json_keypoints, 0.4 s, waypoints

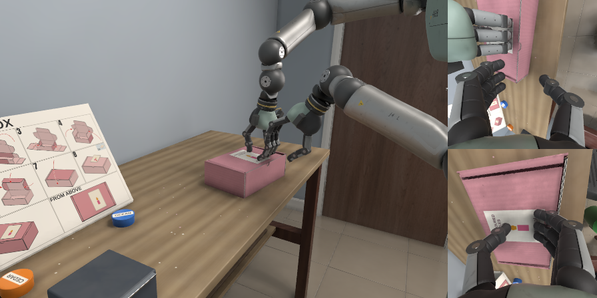R 553 -131 100, 16 -8 -98, -88 44 -18, 39, tips 0 -29 145, 23 28 146, 0 27 146, -23 27 146. L 467 -23 154, 51 -24 -83, -75 35 -56, 60, tips 0 39 145, 23 -38 147, 0 -38 146, -23 -38 147. Base. Camera 420 866 423, 23 -93 -30, -97 -24 2
{"right": {"points": [534.0, -121.4, 217.6, 578.5, -144.4, 104.7, 526.8, -118.2, 94.3], "thumb": [0.0, -29.4, 145.0], "index": [23.0, 27.7, 146.1], "middle": [0.0, 27.2, 146.1], "ring": [-23.0, 27.3, 146.0]}, "left": {"points": [405.6, 5.6, 253.2, 437.2, -8.6, 131.6, 496.7, -36.7, 176.5], "thumb": [0.0, 39.3, 144.7], "index": [23.0, -38.0, 146.8], "middle": [0.0, -38.1, 146.5], "ring": [-23.0, -37.9, 146.6]}, "base": [0.0, 0.0, 0.000]}

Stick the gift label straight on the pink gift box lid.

{"right": {"points": [543.6, -103.7, 222.0, 588.6, -127.0, 109.2, 536.1, -100.3, 98.6], "thumb": [0.0, -29.3, 145.0], "index": [23.0, 28.7, 146.5], "middle": [0.0, 28.1, 146.5], "ring": [-23.0, 27.8, 147.0]}, "left": {"points": [407.0, 5.2, 252.6, 438.5, -8.9, 131.0, 498.1, -37.0, 175.8], "thumb": [0.0, 39.4, 144.7], "index": [23.0, -37.9, 146.0], "middle": [0.0, -38.2, 146.1], "ring": [-23.0, -38.3, 146.6]}, "base": [0.2, -0.1, 0.000]}
